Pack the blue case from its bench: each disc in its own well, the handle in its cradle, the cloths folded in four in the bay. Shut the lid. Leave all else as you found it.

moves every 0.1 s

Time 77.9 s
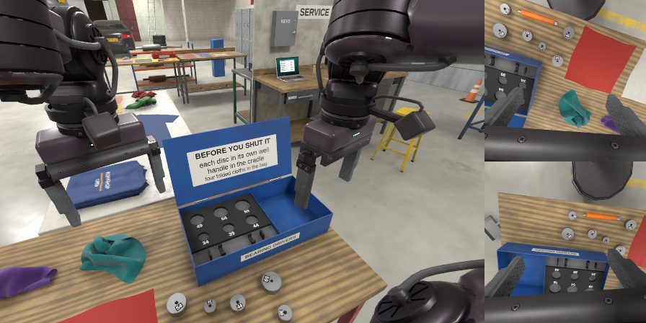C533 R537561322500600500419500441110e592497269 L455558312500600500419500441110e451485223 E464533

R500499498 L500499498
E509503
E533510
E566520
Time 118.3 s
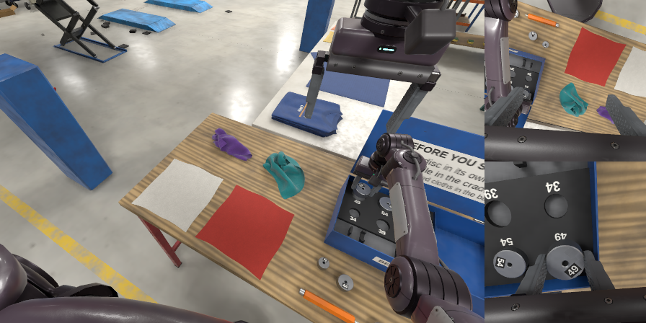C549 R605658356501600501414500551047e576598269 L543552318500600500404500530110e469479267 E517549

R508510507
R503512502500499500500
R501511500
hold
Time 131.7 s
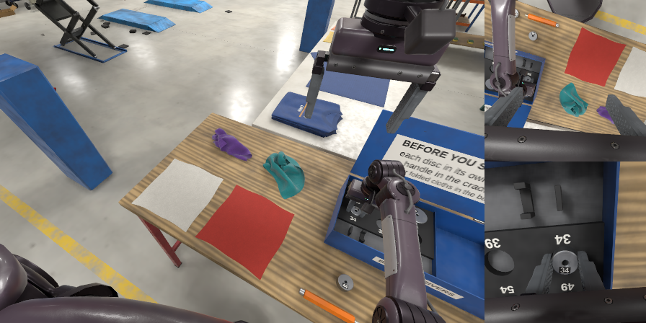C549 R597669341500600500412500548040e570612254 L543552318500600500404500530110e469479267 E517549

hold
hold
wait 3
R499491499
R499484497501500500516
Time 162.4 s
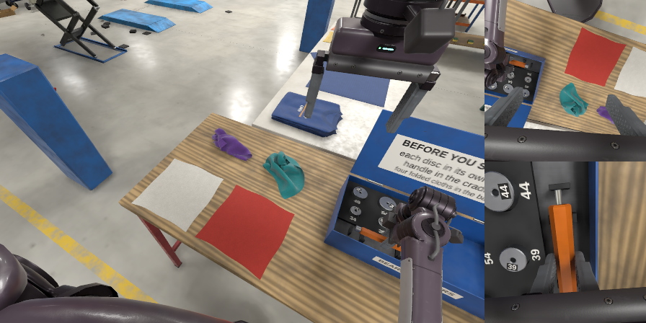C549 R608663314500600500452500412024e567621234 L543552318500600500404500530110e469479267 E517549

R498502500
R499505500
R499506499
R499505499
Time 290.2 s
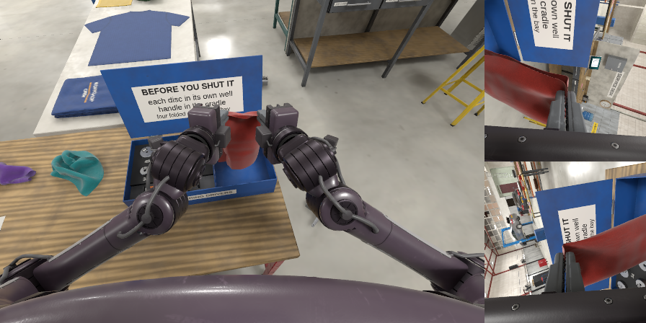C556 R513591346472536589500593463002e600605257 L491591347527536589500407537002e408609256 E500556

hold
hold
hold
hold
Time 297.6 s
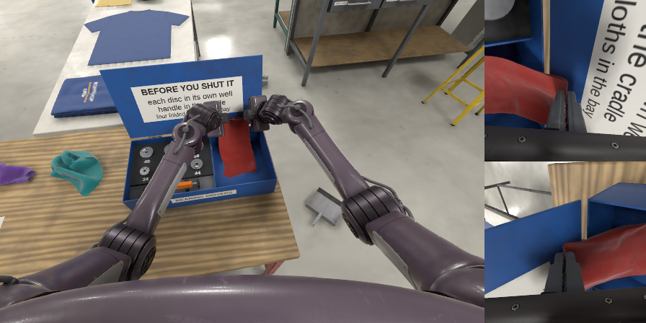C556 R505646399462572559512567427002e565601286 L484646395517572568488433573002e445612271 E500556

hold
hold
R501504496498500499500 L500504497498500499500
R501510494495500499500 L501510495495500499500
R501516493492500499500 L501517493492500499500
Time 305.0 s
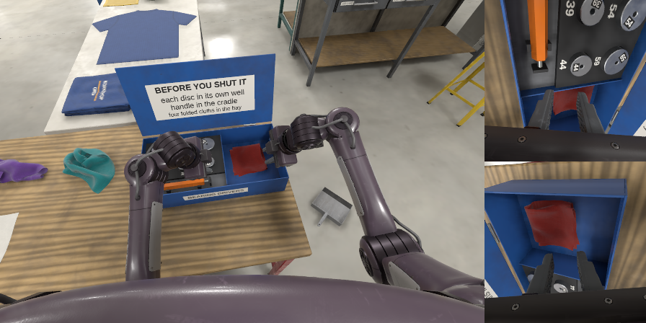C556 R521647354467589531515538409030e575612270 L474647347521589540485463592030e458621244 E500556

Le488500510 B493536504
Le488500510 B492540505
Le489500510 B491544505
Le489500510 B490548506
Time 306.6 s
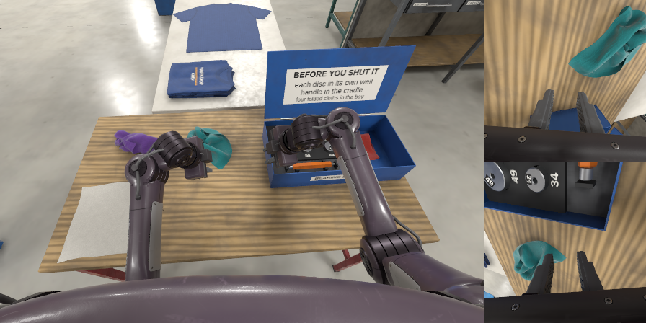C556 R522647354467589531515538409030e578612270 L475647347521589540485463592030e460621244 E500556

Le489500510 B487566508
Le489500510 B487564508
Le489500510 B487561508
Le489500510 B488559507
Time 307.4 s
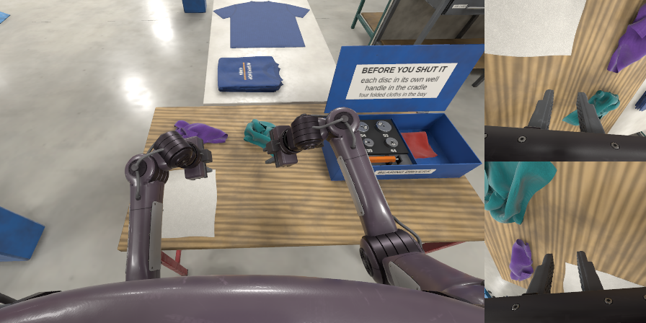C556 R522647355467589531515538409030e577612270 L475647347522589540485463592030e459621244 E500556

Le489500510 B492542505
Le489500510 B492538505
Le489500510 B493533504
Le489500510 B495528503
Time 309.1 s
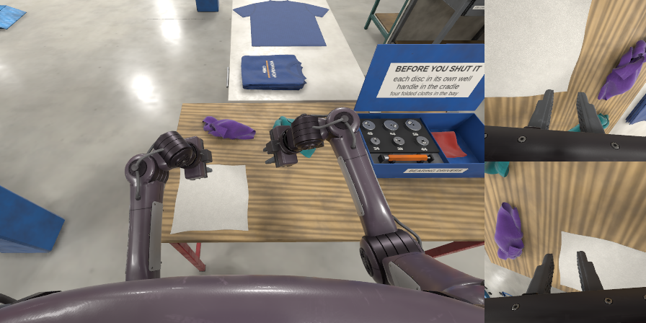C556 R522647355467589531515538409030e574612270 L475647347521589540485463592030e456621244 E500556

Le489500510
hold
hold
R497500496500498499504 L499501500500503501504
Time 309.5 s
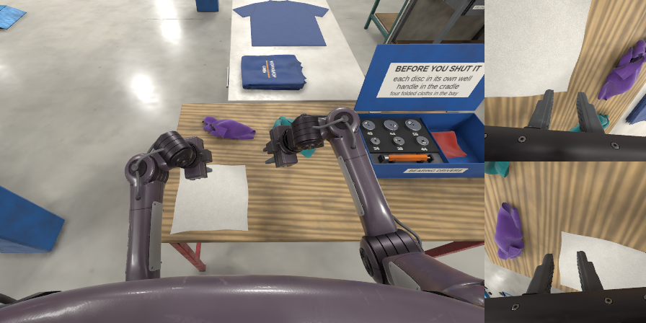C556 R522647354467589531516538409030e574612270 L475647347521589540485463592030e456621244 E500556

R493502492500496498500e504497504 L499502503499506503500
R489505489500494496500e508495506 L499504505499509505500
R487506486500493495500e508493508 L499506507498511506500
R485506484499492494500e506493509 L498507508498513506500
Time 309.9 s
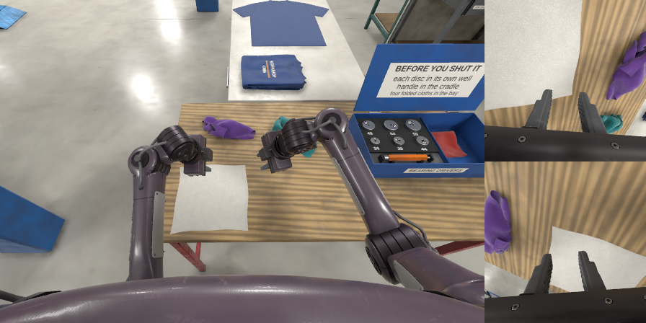C556 R517649349470591527527536411034e576610271 L474649350520592534502465594034e457620249 E500556

R485507483499491494500e504492510 L498507508498514507500
R484507483499490494500e502493511 L498507508498514507500
R484507483499490494500e500494511 L498507508498514507500
R484507483500491494500e499493512 L497507508498514507500
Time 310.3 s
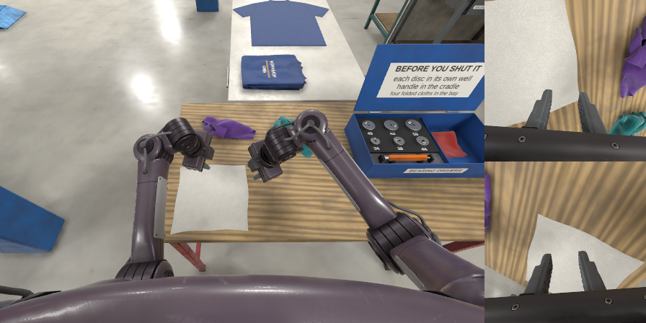C556 R510653342475594522543532415034e577607275 L474653354517595527526469591034e455618257 E500556

R484507483500491494500e499491514 L497507508498514507500
R485507483499491494500e498489515 L498507508498514507500
R485507483499491494500e496488516 L498506509498514507500
R484507483499490494500e494488517 L498506509498513507500
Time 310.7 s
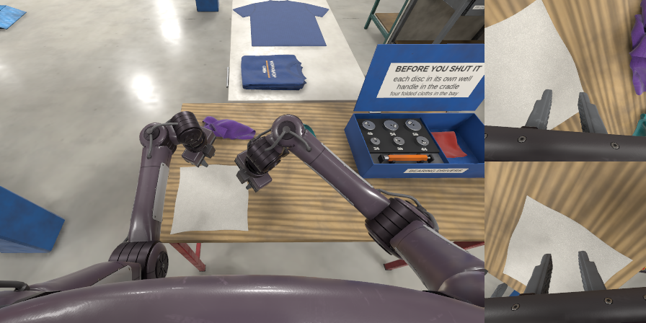C556 R503656335481596519557526422034e577603281 L473656358511597521548476584034e452615266 E500556

R484507483499490494500e492488517 L498507508498514507500
R485507483499491494500e490488516 L498507507498514507500
R485507483499491494500e488488516 L498507507498514507500
R485507484499491494500e486489515 L498507506499514507500
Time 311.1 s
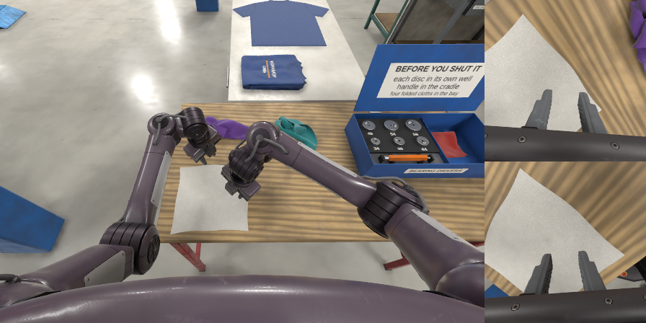C556 R496660328488598515570519431034e573598288 L472660362504599516568486572034e447611274 E500556

R485507484499490495500e484489514 L498507505499514507500
R485507485499488496500e485489513 L499507503498514505500
R486508487499487496500e486489512 L500508502497514503500
R487508489498486497500e486488511 L501508501497514501500
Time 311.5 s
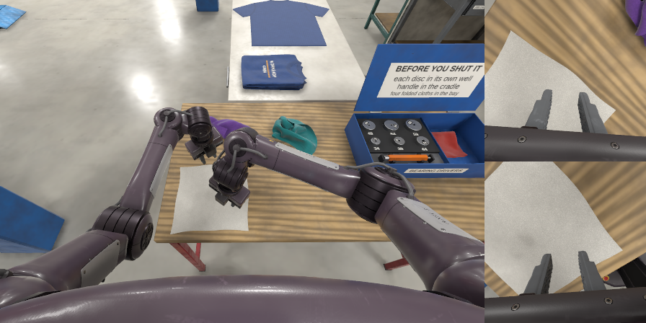C556 R490664322492599512583513445034e567593294 L472664364500599512583493556034e444607280 E500556

R487508489498485497500e485487511 L501507501498514501500
R487509489498484497500e484487510 L501507500498514501500
R487509489498484498500e483488509 L502508498497514501500
R487509490498484498500e481488509 L502508498497514501500
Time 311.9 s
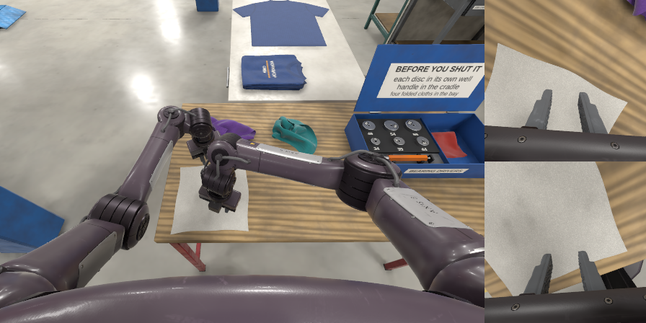C556 R484668318494600507594508467034e560588298 L472669364501600507593497537034e442603284 E500556

R487509490498485497500e479488507 L502509498497514501500
R488509490498485497500e478492504 L502509498497513500500
R488509490498485497500 L501508498498513501500
R488509490498485498500 L501508497498513501500
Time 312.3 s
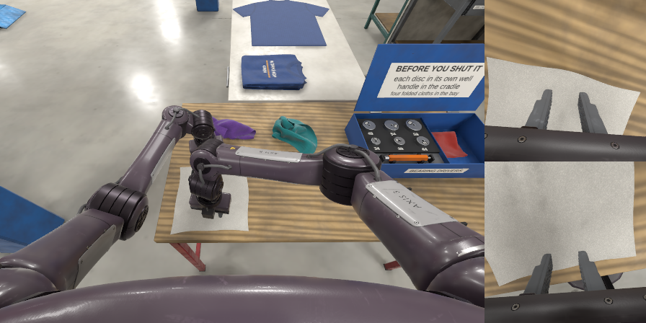C556 R478673314498600502599502489034e551584300 L473673364501600503599499517034e442600288 E500556

R489508491498486498500 L502507498498513501500
R493507493498490498500 L502507498498510501500
R496507495499494499500 L501506498499506500500
R499509497500497500500 L502508498
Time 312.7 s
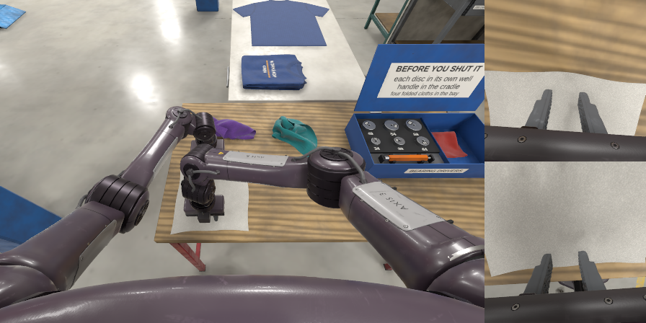C556 R475676312500600500600500503034e544584298 L473677364500600500600500504034e443597291 E500556

R500510497 L502510498500501500500
R500511498 L502511498
R501511499 L501511498
R501511499 L501511498
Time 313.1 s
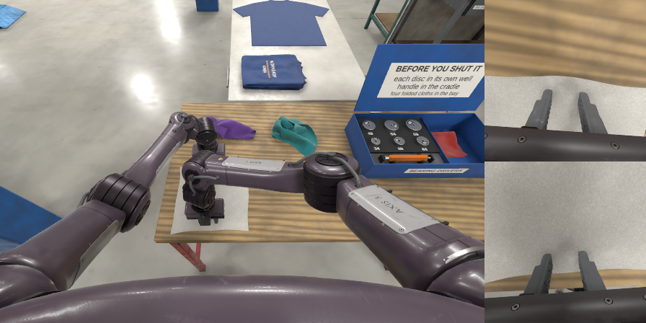C556 R474682312500600500600500504034e542586297 L473682364500600500600500503034e443597291 E500556

R501510499 L500509498
R501506499 L500505499
hold
hold
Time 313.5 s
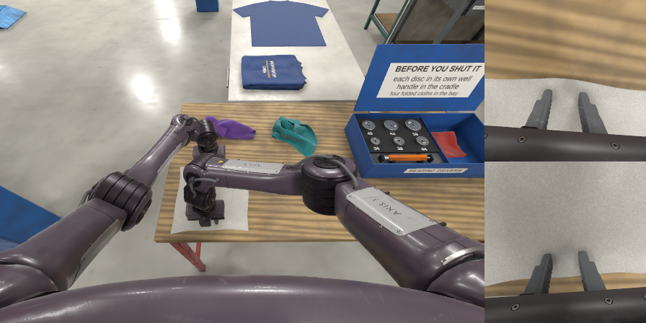C556 R474684312500600500600500503034e542587297 L473684365500600500600500503034e444596292 E500556

hold
R501501499500500500493 L500501498500499500493
hold
L500501498500500500500
hold
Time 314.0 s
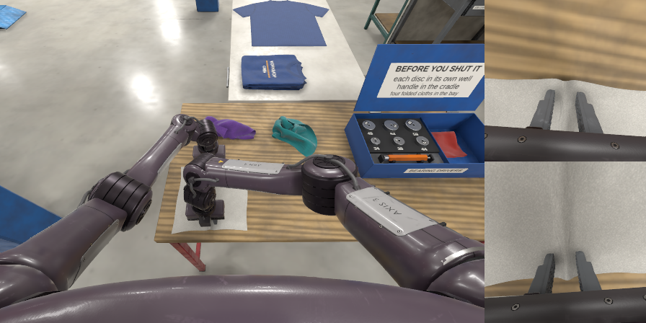C556 R474684312500600500600500504027e542587297 L473684365500600500600500503027e444596292 E500556

hold
hold
R501501499500500500496 L500501497500500500496
hold
hold
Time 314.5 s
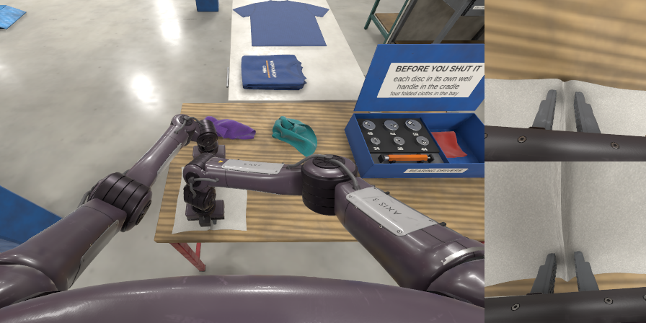C556 R474684312500600500600500504023e541587297 L473684364500600500600500503023e444596292 E500556

hold
R502501499500500500494 L500501497499500500494
hold
hold
hold
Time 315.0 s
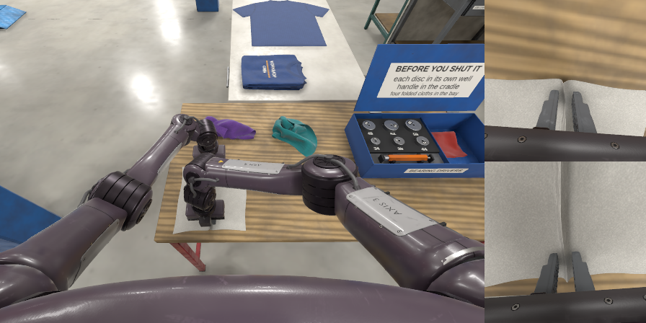C556 R474684312500600500600500504018e542587297 L473684364500600500600500503017e444596292 E500556

R501501499500500500496 L500501498500499500496
hold
L500501497500500500500
R501501499500500500495 L500501497500500500495
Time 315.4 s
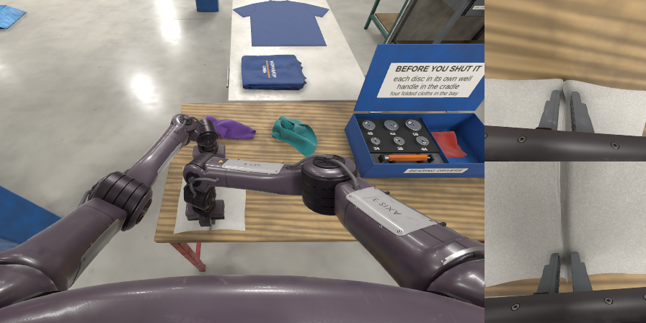C556 R474684312500600500600500504014e541587297 L473684364500600500600500503014e444596292 E500556

hold
hold
hold
R502501499500500500495 L500501498500500500495
hold
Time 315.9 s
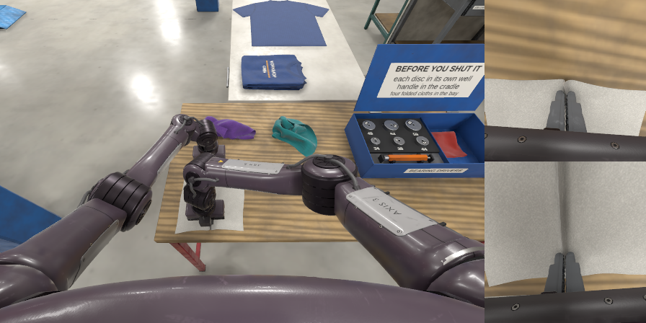C556 R474684312500600500600500504002e542587297 L473684364500600500600500503002e444596292 E500556

hold
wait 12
Le503489509
Le503483514
Le505482514
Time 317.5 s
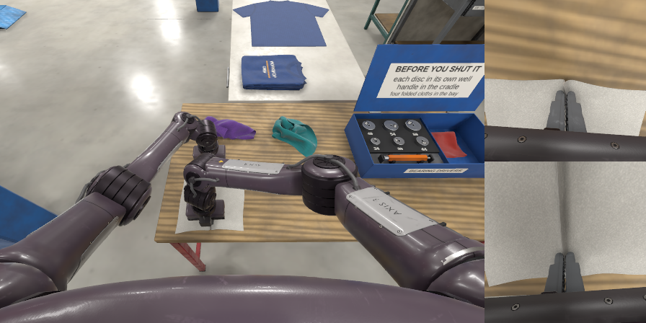C556 R474684312500600500600500504002e542587297 L473684365500600500600500503002e444593295 E500556

Le507484512
R501501499 Le509485511
L500502497e510485510
Le512486509
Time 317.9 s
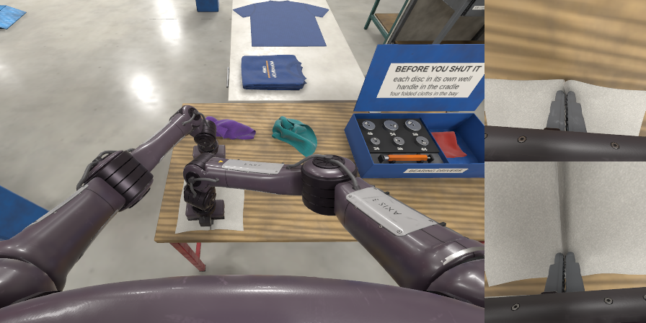C556 R474684312500600500600500504002e541587297 L473684365500600500600500503002e446587299 E500556

Le513488507
hold
Le513492504
hold
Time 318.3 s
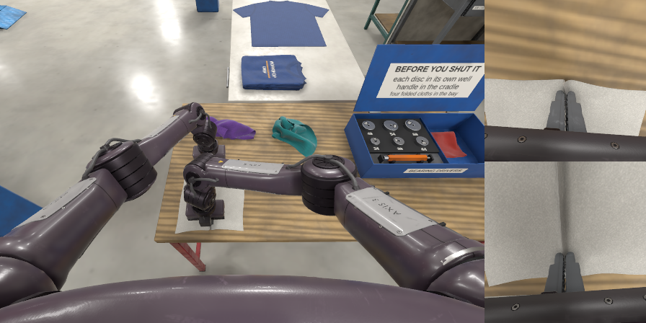C556 R474684312500600500600500504002e541587297 L473684365500600500600500503002e449583302 E500556

Le514493503
L500501497
hold
Le508495503
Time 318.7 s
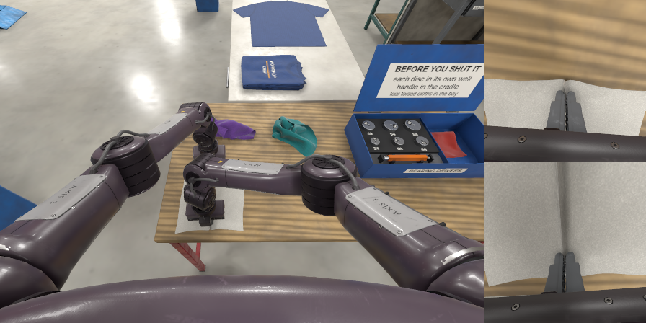C556 R474684312500600500600500504002e541587297 L473684365500600500600500503002e451581302 E500556

hold
Le505496503
Le501494504
hold
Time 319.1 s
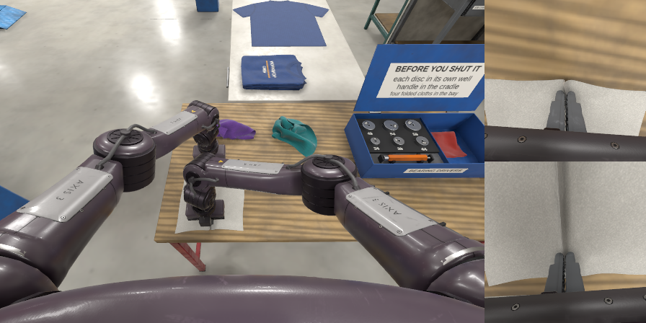C556 R474684312500600500600500504002e541587297 L473684365500600500600500503002e451577304 E500556

L500501497e502494502
Le501492503
R501497498 L500497496
R501490498 L500490496
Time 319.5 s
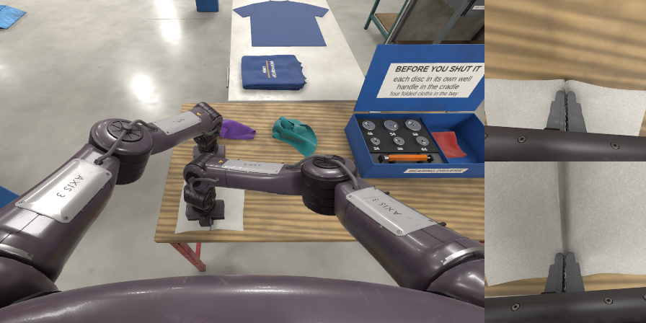C556 R474684312500600500600500504002e542587297 L473684364500600500600500503002e449574305 E500556

R500480497 L500481495500500500500
R500473495500501500500 L501473494500501500500e484479507
R501471494e504487509 L500470493
R501470495500501500500e501479512 L501469493
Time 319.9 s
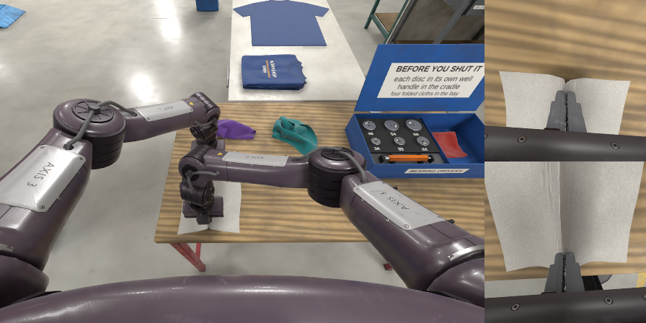C556 R474673310500600500600500503002e544583299 L473673363500600501600500502002e439564308 E500556

R501471495e500474513 L502470494499501500500
R502471495e499471513 L502471494
R502472493500501500500e499470512 L502472493
R502471492e499470510 L502471492500501500500
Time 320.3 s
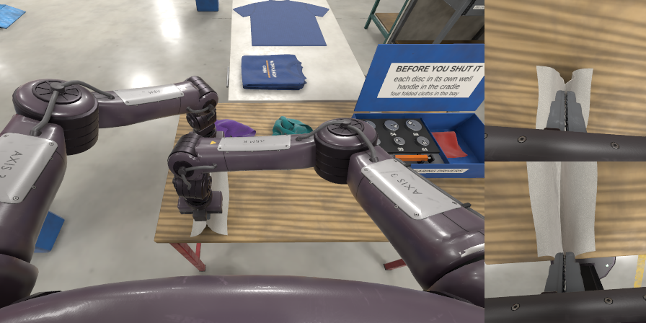C556 R474660308500600501600500502002e545571305 L474660360500600500600500502002e433556308 E500556

R504477493500501501500e505476508 L505477492
R508487494499501503500e515486506 L509487493
R513499496499500506500e524498504 L513499495
R516509499500500507500 L516508498
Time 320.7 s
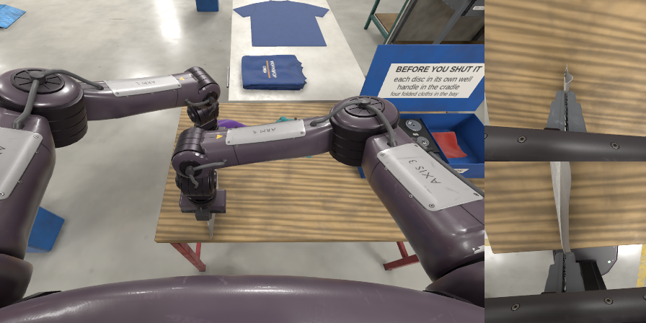C556 R478654306495600500600505501002e552564308 L477655359500600500600500501002e432553309 E500556

R518514499500500508500 L518514499
R518514499500500508500 L519514499
R518513498500500507500 L519513498
R519513498500500507500e535512492 L518512498
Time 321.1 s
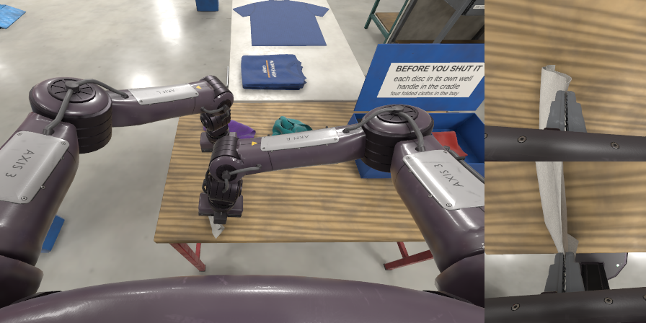C556 R485661306484599500599516501002e566568307 L485661358500600500600500501002e440558309 E500556

R518512498500500507500e534512490 L516511498
R515510499500500506500 L515509499
R510506499 L510506498
R504502499500500501500
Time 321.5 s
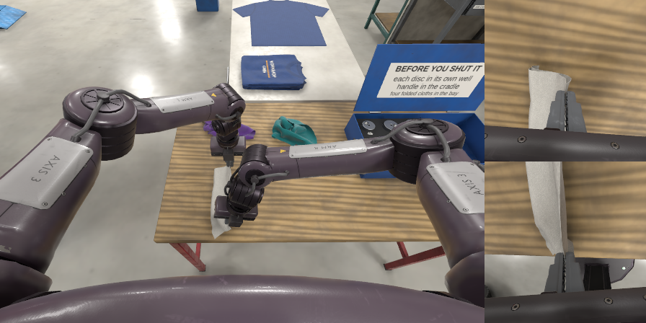C556 R491665306476597500597524501002e577572303 L491665358500600500600500501002e447561309 E500556

L499499499
hold
hold
hold
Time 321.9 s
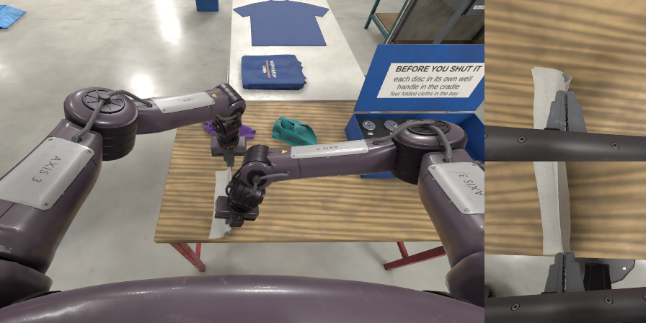C556 R491665306476597500597524501002e578572303 L491665358500600500600500501002e447561309 E500556

hold
R500499500
hold
hold
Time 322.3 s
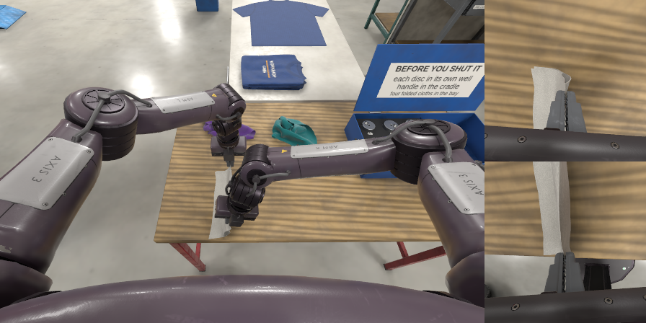C556 R491665306476597500597524501002e578572303 L491665358500600500600500501002e447561309 E500556

R500500499
hold
Le503507499
Le501514497
L499500498e501517496
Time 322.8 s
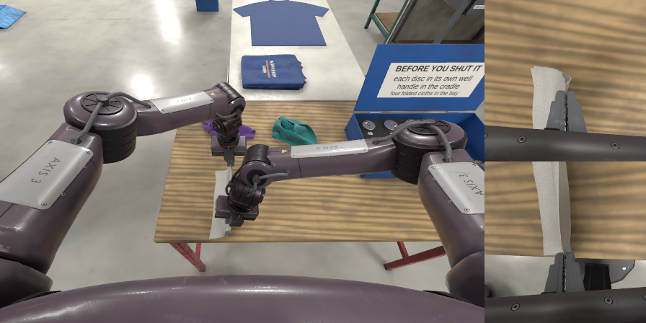C556 R491665306476597500597524501002e578572303 L491665358500600500600500501002e446564308 E500556

Le501517495
Le502518495
Le503517494
Le504516494
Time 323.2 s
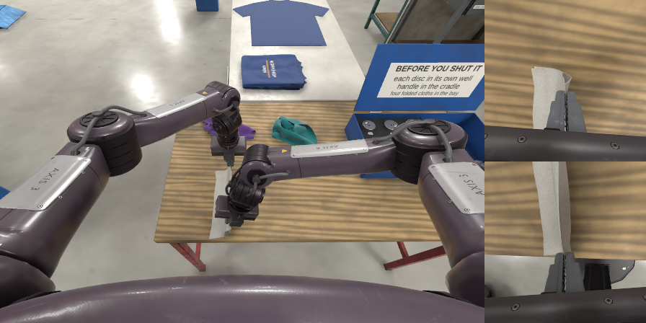C556 R491665306476597500597524501002e578572303 L491665358500600500600500501002e445571306 E500556

Le504515494
Le504515494
Le505514494
Le506513494
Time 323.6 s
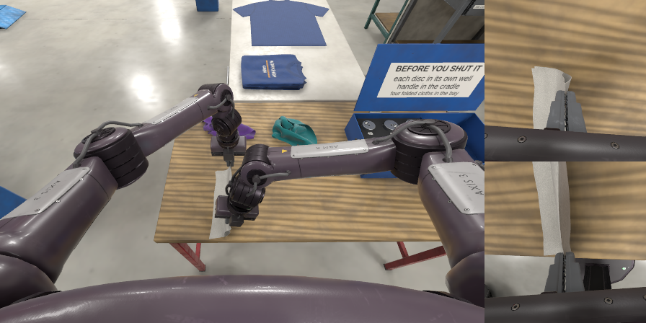C556 R491665306476597500597524501002e578572303 L491665358500600500600500501002e445578303 E500556

Le506512494
Le506512493
Le506512493
Le507512493
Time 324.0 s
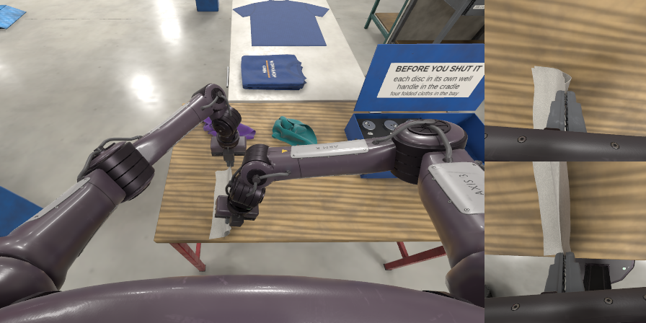C556 R491665306476597500597524501002e578572303 L491665358500600500600500501002e446584300 E500556

Le507512493
Le507511492
Le507511492
R501501499 L501500498e507510492
